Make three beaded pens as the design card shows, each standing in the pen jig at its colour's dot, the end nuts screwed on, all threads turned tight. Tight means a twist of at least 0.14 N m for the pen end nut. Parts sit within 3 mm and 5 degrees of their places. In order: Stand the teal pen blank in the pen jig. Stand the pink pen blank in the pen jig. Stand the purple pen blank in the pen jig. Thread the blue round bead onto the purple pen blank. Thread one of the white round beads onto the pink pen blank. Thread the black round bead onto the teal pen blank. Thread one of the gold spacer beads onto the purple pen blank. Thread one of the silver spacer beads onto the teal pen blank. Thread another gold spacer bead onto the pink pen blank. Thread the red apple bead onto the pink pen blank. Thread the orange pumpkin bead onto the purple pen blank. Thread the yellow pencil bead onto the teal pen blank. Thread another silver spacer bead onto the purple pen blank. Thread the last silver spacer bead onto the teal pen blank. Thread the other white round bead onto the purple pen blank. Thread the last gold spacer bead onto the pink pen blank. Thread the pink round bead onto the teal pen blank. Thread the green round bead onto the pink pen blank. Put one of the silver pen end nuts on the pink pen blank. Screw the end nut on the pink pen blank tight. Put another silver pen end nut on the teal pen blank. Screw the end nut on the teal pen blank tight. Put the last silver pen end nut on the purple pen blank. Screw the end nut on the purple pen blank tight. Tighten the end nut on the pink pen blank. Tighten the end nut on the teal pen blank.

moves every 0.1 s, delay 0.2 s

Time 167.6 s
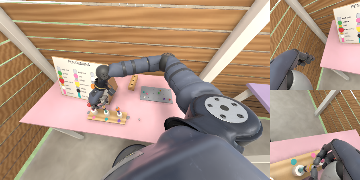C552 R455621320512599505418513444002t518534607i518557608m507544566r490541559l478541554e544567352 L375545267500600500556500417096t515512623i521394624m504394625r487393622l472396602e376543182 E466552

Rt499501499i500498499
Rt499500500i500499500
Rt500498500i500502500
Rt501497500i500503500
Rt501495501i500505500
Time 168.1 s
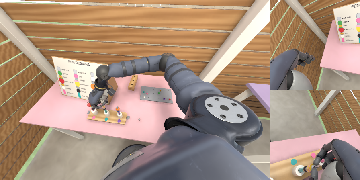C552 R455621320512599505418513444002t517534607i518557608m507544566r490541559l478541554e544567352 L375545267500600500556500417096t515512623i521394624m504394625r487393622l472396602e376543182 E466552

Rt500493501i499509500m500499503r500500502l500500502
Rt499496500m500499505r500499505
Rm500500506
Rm500500505r500499504l500500502
Rr500500502
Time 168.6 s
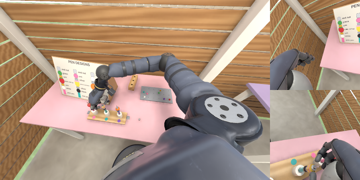C552 R455621320512599505418513444014t518526607i518566608m507543569r490541562l478541556e544567352 L375545267500600500556500417096t515512623i521394624m504394625r487393622l472396602e376543182 E466552

R498498504m500500502r500500502l500500502
R493495511
R497496520
R509501528500501501500l501499501e516497501
R525508532499503502500e533500500
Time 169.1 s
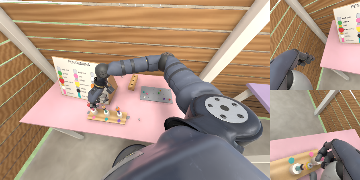C552 R453619323512599505418513444014t517527607i517567608m507544574r490540566l478541558e543567352 L375545267500600500556500417096t515512623i521394624m504394625r487393622l472396602e376543182 E466552

R537514532499503503500e544502498
R544517531499503503500e548506494
R545517530499504502500l500499501e548505491
R545518528499504502500e546502489
R546518525500503502500e544500487
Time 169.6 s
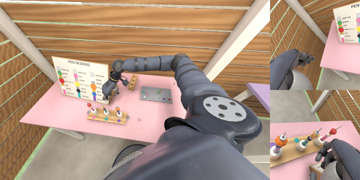C552 R472626341508600503414509449014t517527607i517567608m507544574r490540566l479539559e565568349 L375545267500600500556500417096t515512623i521394624m504394625r487393622l472396602e376543182 E466552

R549518522499503502500e544499484
R550518520499503502500e542498482
R551518517499504502500e540495481
R552518513499504502500e537493480
R551517511499503502500e535491479
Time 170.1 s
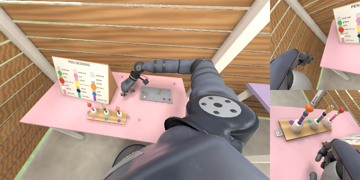C552 R498636352504600501411504454014t517527607i517567608m507544574r490540566l478539560e588567341 L375545267500600500556500417096t515512623i521394624m504394625r487393622l472396602e376543182 E466552

R549517510500503502500
R541514509500502502500
R529510506499502501500
R517506503
R507502501500500500500
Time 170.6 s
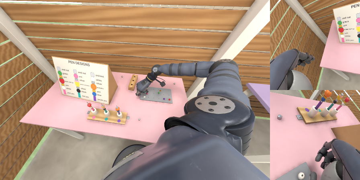C552 R521644357500600500409500459014t517527607i517567608m507544574r490540566l478539560e601563332 L375545267500600500556500417096t515512623i521394624m504394625r487393622l472396602e376543182 E466552

hold
R499500500
hold
R500505499
R500514498
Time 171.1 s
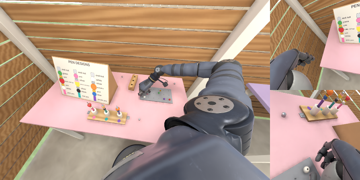C552 R522645357500600500409500459014t517527607i517567608m507544574r490540566l478539560e602563331 L375545267500600500556500417096t515512623i521394624m504394625r487393622l472396602e376543182 E466552

R500519498
R500517499
R500512499
R499508500
R500505500
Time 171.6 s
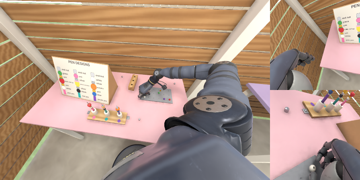C552 R522652357500600500409500459014t517527607i517567608m507544574r490540566l478539560e601566332 L375545267500600500556500417096t515512623i521394624m504394625r487393622l472396602e376543182 E466552

hold
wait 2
Rt500505500i500495500
hold
Ri500495500
Ri501495500
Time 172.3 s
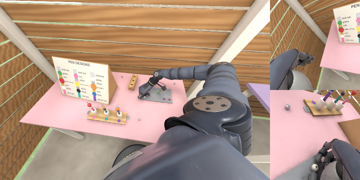C552 R522654357500600500409500459011t517529607i517565608m507544574r490540566l478539560e600567332 L375545267500600500556500417096t515512623i521394624m504394625r487393622l472396602e376543182 E466552

Ri501495500
Rt501502500i501495500
Rt500499499i500499499
Rt501501498i500499498m500500498r500500498l501501498
R499495500m500500497r500500497
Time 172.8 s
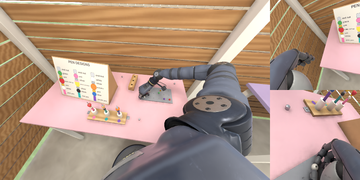C552 R522654357500600500409500459005t517532607i519559609m507544574r490540566l478539560e600567332 L375545267500600500556500417096t515512623i521394624m504394625r487393622l472396602e376543182 E466552

R499487499t500503499i500497499l501500497
R494478495m500500497r500500497l500500498
R486473487l500500498
R477469480m500500498r500501498
R471466475l500501499
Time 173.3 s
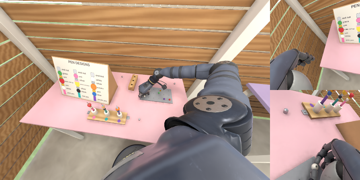C552 R520647355500600500409500459004t517533606i518559608m507544570r490540563l479539557e602564332 L375545267500600500556500417096t515512623i521394624m504394625r487393622l472396602e376543182 E466552

R468464472r500501499
R467463471e492495508
R467464471e488496511
R467465471e484498513
R466467470
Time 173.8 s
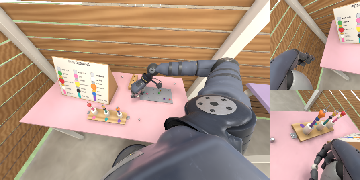C552 R505628341500600501409500459004t517533606i518559608m507544569r490541561l478540555e598562335 L375545267500600500556500417096t515512623i521394624m504394625r487393622l472396602e376543182 E466552

R464470469
R463476468
R463483468
R467490472
R476495479
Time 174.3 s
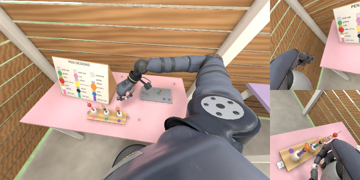C552 R486613325500600500409500459004t517533606i518559608m507544569r490541561l478540555e583564344 L375545267500600500556500417096t515512623i521394624m504394625r487393622l472396602e376543182 E466552

R486498487
hold
hold
hold
hold
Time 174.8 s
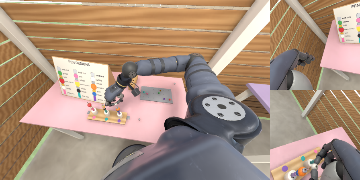C552 R476611317500600500409500459004t517533606i518559608m507544569r490541561l478540555e575565348 L375545267500600500556500417096t515512623i521394624m504394625r487393622l472396602e376543182 E466552

R500502499500500501500
R501503498
R502504498
R501504499e500499500
R500505500e499499500
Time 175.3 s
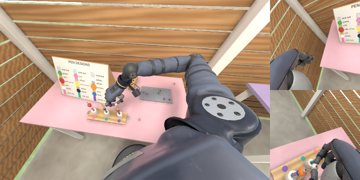C552 R477612317499600500409499459004t517533606i518559608m507544569r490541561l478540555e575566347 L375545267500600500556500417096t515512623i521394624m504394625r487393622l472396602e376543182 E466552

R500505500e501500500
R500505500
R500506500
R500508500
R501510500
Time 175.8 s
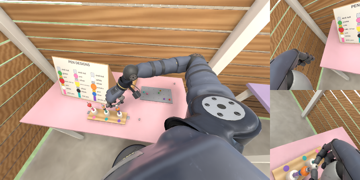C552 R477614316499600500409499459004t517533606i518559608m507544569r490541561l478540555e575566347 L375545267500600500556500417096t515512623i521394624m504394625r487393622l472396602e376543182 E466552

R501509500
R500507500
hold
R500501499
hold
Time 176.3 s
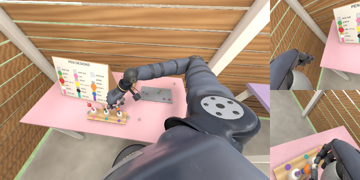C552 R477619317499600500409500459004t517533606i518559608m507544569r490541561l478540555e576568347 L375545267500600500556500417096t515512623i521394624m504394625r487393622l472396602e376543182 E466552

hold
R500500500
Rt500501500i500499500
Rt500499500i500501500
Rt500497500i500502500
Rt500496501i500503500
Rt500495500i500504499
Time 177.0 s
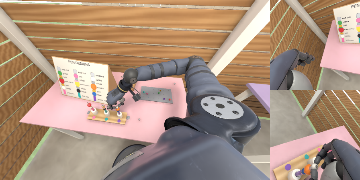C552 R477619316499600500409499459004t517533606i518559608m507544569r490541561l478540555e575568347 L375545267500600500556500417096t515512623i521394624m504394625r487393622l472396602e376543182 E466552

Ri499506500m500500503r500500502l500500502
Rm500500504l501499503
Ri499503500m500500504
Rm500500503r500500502l501499502
R500499501r500500502
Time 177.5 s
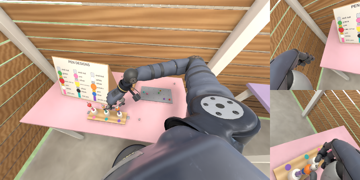C552 R477619316499600500409499459013t517527606i517566608m507544572r490541563l479540557e575568347 L375545267500600500556500417096t515512623i521394624m504394625r487393622l472396602e376543182 E466552

R497497508l500500501
R496495516r500500502l500500501
R504497523r500499501
R517502528r500499501
R531508529
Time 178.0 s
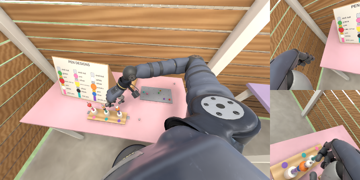C552 R477618322499600500409499459014t517527606i517567608m507544574r490541566l479539559e577567346 L375545267500600500556500417096t515512623i521394624m504394625r487393622l472396602e376543182 E466552

R540513527
R544515526
R545515527
R544515527
R543515527
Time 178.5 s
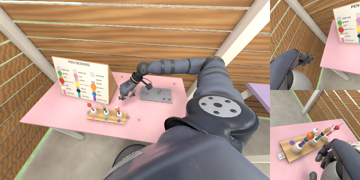C552 R494623336499600500409499459014t517527606i517567608m507544574r490540566l479539559e591564340 L375545267500600500556500417096t515512623i521394624m504394625r487393622l472396602e376543182 E466552

R544516527
R544516527
R544515526
R544515526500500499500
R544516527
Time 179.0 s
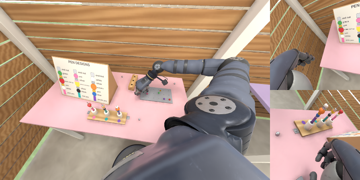C552 R521632352499600500409499459014t517527606i517567608m507544574r490540566l479539559e606559328 L375545267500600500556500417096t515512623i521394624m504394625r487393622l472396602e376543182 E466552

R544515527
R544515527
R544515526
R541515525
R537513523
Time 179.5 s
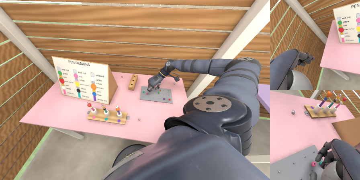C552 R544640366499600500409499459014t517527606i517567608m507544574r490540566l479539559e610557325 L375545267500600500556500417096t515512623i521394624m504394625r487393622l472396602e376543182 E466552

R528510517
R519507511
R510503506
hold
R500500500
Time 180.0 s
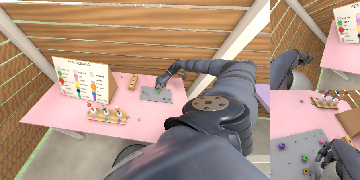C552 R558645374499600500409499459014t517527606i517567608m507544574r490540566l479539559e608559326 L375545267500600500556500417096t515512623i521394624m504394625r487393622l472396602e376543182 E466552

hold
R500502500
R500509499e497499504
R500517497e495503505
R499517499
R500516498
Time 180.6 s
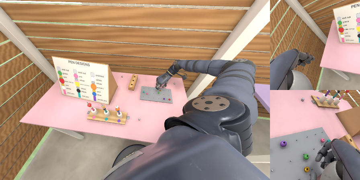C552 R558648374500600500409500459014t517527606i517567608m507544574r490540566l479539559e607559327 L375545267500600500556500417096t515512623i521394624m504394625r487393622l472396602e376543182 E466552

R500511500
R500507500
R500503500
hold
hold
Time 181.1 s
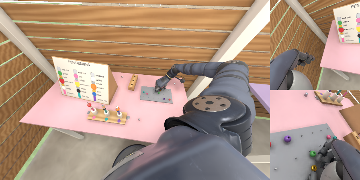C552 R558654373500600500409500459014t517527606i517567608m507544574r490540566l479539559e606562328 L375545267500600500556500417096t515512623i521394624m504394625r487393622l472396602e376543182 E466552

hold
Rt500505500i501495500
hold
Ri501495500
Ri500495500
Rt500501500i500495500
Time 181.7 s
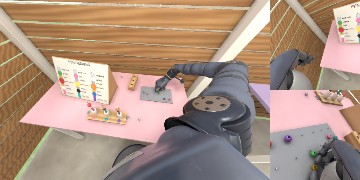C552 R558654373500600500409500459007t517531606i518562608m507544574r490540566l479539559e606562328 L375545267500600500556500417096t515512623i521394624m504394625r487393622l472396602e376543182 E466552

Rt500501500i500495500
Rt500503500i501495500
Rt500504500i500497500
Rt500501499i500498499
Rt500502498i500498497m500500497r500500497l500500498
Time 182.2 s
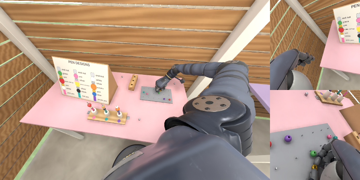C552 R558654373500600500409500459002t517533607i519557609m507544574r490540566l479539559e606562328 L375545267500600500556500417096t515512623i521394624m504394625r487393622l472396602e376543182 E466552

R500495500
R499487500t501504499i501496499m500500497r500500497l501500497
R490481497i501495499m500500497r500500497
R476480492500499500500m500500497r500500497l501501498
R464480489500498500500
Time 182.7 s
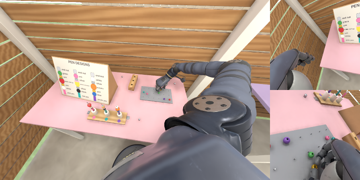C552 R557651373500600500409500459002t518534606i519557608m507544571r490540563l479539557e607561327 L375545267500600500556500417096t515512623i521394624m504394625r487393622l472396602e376543182 E466552

R455480487500498500500m500500497r500501498l500501498
R451481485
R450480485500498500500
R450480484
R450480484500498501500
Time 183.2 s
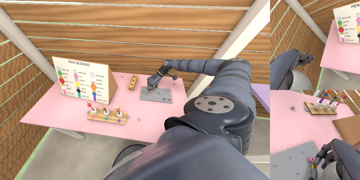C552 R536640367500600500410500457002t518533607i519557609m507544567r490541560l479540554e606560328 L375545267500600500556500417096t515512623i521394624m504394625r487393622l472396602e376543182 E466552

R450481484499498501500e481504516
R450481485499498500500
R449480485500498500500
R450480484500498501500
R450480484500498501500
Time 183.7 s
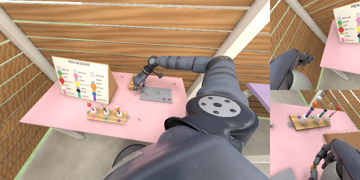C552 R506628358500600500412500453002t518533607i519556609m507544566r490541560l479540554e594563338 L375544267500600500556500417096t515512623i521394624m504394625r487393622l472396602e376543182 E466552

R450480485500498500500
R450481485500498500500e461498519
R450481485e460497517
R450482483501498501500e457498515
R450484480
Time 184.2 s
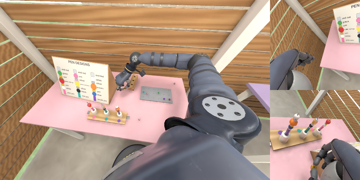C552 R479618349500600500413500450002t518533607i519556609m507544566r490541560l479540554e575564347 L375545267500600500556500417096t515512623i521394624m504394625r487393622l472396602e376543182 E466552

R451486479500498500500
R451489476500498500500
R452493474500498501500
R453495471500498501500e453499501
R455497470500498501500e454496499
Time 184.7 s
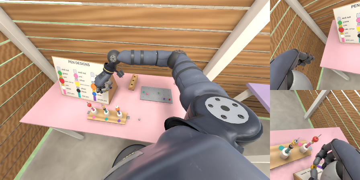C552 R452611337500600500415500447002t518533607i519556609m507544566r490541560l479540554e550564352 L375545267500600500556500417096t515512623i521394624m504394625r487393622l472396602e376543182 E466552

R458500470
R465501475501499500500
R475500482500499500500
R486500490500499501500
R495500496
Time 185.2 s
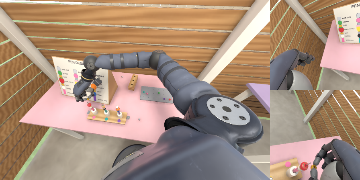C552 R432611324500600500417500444002t518533607i519556609m507544566r490541560l479540554e529563350 L375545267500600500556500417096t515512623i521394624m504394625r487393622l472396602e376543183 E466552

hold
hold
hold
R501502499503500495500
R503503499506500492500
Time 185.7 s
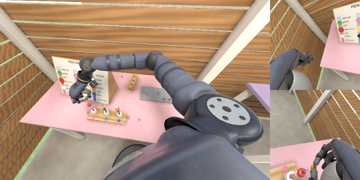C552 R431611323499600500417499444002t518533607i519556609m507544566r490541560l479540554e528564350 L375545267500600500556500417096t515512623i521394624m504394625r487393622l472396602e376543182 E466552

R502503499505500494500
R502503499
R502505500
R501505501
R500506501
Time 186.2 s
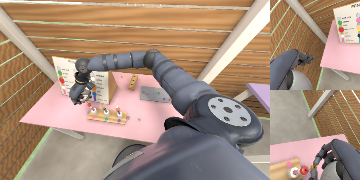C552 R432613323507600506418509444002t518533607i519556609m507544566r490541560l479540554e525561350 L375545267500600500556500417096t515512623i521394624m504394625r487393622l472396602e376543183 E466552

R500507500
R500510499
R500513500
R500514500
R501511500
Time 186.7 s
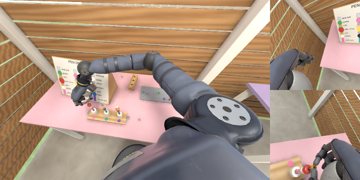C552 R432618323507600506418509444002t518533607i519556609m507544566r490541560l479540554e525564349 L375545267500600500556500417096t515512623i521394624m504394625r487393622l472396602e376543183 E466552

R501506500
hold
R500500500
hold
Rt500502499i501497498r500501499
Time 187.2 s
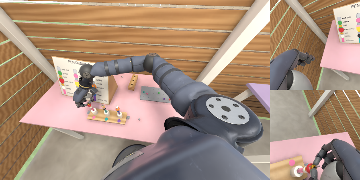C552 R432621323507600506418509444002t518533607i519556609m507544566r490541560l479540554e525566349 L375545267500600500556500417096t515512623i521394624m504394625r487393622l472396602e376543182 E466552

Rt500501499i500499499r500501500
Rt500499500i500501500r500499500
Rt500497500i499502500r500499500
Rt500495501i500504500
Rt500495501i500505500
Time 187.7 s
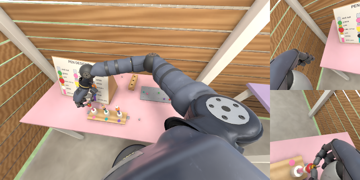C552 R432621323507600506418509444003t518533607i519558609m507544566r491540560l479540554e525566349 L375545267500600500556500417096t515512623i521394624m504394625r487393622l472396602e376543182 E466552

Rt499494501i499509500m500500504r500500502l500500502
Rt500497499i499507499m500500506r500500504l500499504
Rt500499499
Rt500501499m499500504r499500504l500499503
R499499501
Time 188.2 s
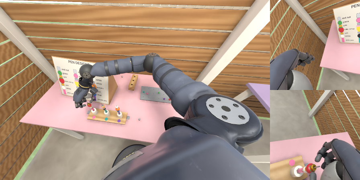C552 R432621323507600506418509444014t518526607i518567608m507544571r491540562l479540557e525566349 L375545267500600500556500417096t515512623i521394624m504394625r487393622l472396602e376543182 E466552

R496497507l500500502e496494500
R494494514m500500501r500500501e495492500
R504492520500502500500e507495503
R519493522500504500500r500500501
R536495522500506501500
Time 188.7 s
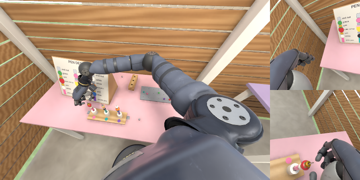C552 R432619328507600506417509445014t517527606i518567608m506544574r490540566l478539560e525564349 L375545267500600500556500417096t515512623i521394624m504394625r487393622l472396602e376543182 E466552

R547497520499507501500
R551499519499507501500
R551500518499507501500e555495502
R550501518499507501500
R549502518499507501500
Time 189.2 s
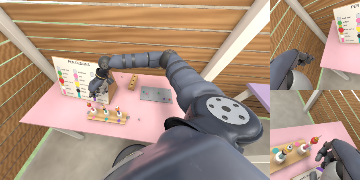C552 R455617338506600504411507456014t517527606i518567608m506544574r490540566l478539560e551563352 L375544267500600500556500417096t515512623i521394624m504394625r487393622l472396602e376543182 E466552

R550505518499507501500
R550508518499507501500
R549511518500507500500
R548514517500507500500
R547518517499507501500e539495481
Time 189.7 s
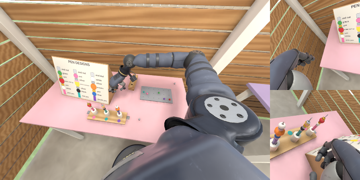C552 R481620348504600503405505468014t517527606i518567608m506544574r490540566l478539560e579562346 L375544267500600500556500417096t515512623i521394624m504394625r487393622l472396602e376543182 E466552

R546521516499507501500
R545523516499507501500
R545525516499507501500
R545525517500507501500
R544524517500507501500
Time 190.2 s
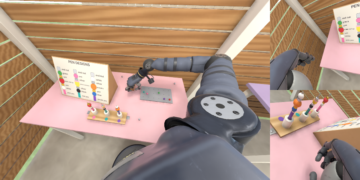C552 R506632357502600501402502480014t517527606i518567608m506544574r490540566l478539560e598561335 L375545267500600500556500417096t515512623i521394624m504394625r487393622l472396602e376543182 E466552

R542522515499506501500
R538521514499506501500
R529516511500505501500
R519510507500503500500
R509505503
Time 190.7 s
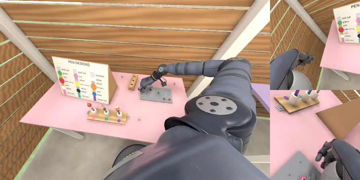C552 R525643364500600500400500491014t517527606i518567608m506544574r490540566l478539560e606559329 L375545267500600500556500417096t515512623i521394624m504394625r487393622l472396602e376543182 E466552

hold
R500500500
hold
R500501500
R500509499
R500517498
